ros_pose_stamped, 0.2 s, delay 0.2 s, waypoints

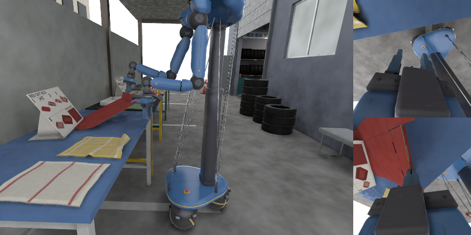R 562 -179 1017, 22 12 -97, -84 -47 -26, 2. L 384 199 912, 0 1 -100, -47 -88 0, 50. Base. Camera 332 1422 1232, -11 -96 -26, -99 11 3
right_pose: {position: {x: 0.5616, y: -0.1794, z: 1.0167}, orientation: {x: -0.856, y: 0.501, z: -0.065, w: 0.111}}
right_gripper: {position: 0.0020}
left_pose: {position: {x: 0.3835, y: 0.1989, z: 0.9118}, orientation: {x: -0.970, y: 0.243, z: 0.001, w: 0.003}}
left_gripper: {position: 0.0504}
base: {forward: 0.0000, left: 0.0000, turn_left: 0.000}

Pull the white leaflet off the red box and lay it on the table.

right_pose: {position: {x: 0.5832, y: -0.1667, z: 1.0567}, orientation: {x: -0.860, y: 0.508, z: -0.028, w: 0.042}}
right_gripper: {position: 0.0000}
left_pose: {position: {x: 0.3849, y: 0.1988, z: 0.9112}, orientation: {x: -0.970, y: 0.243, z: 0.002, w: 0.002}}
base: {forward: 0.0000, left: -0.0002, turn_left: 0.000}
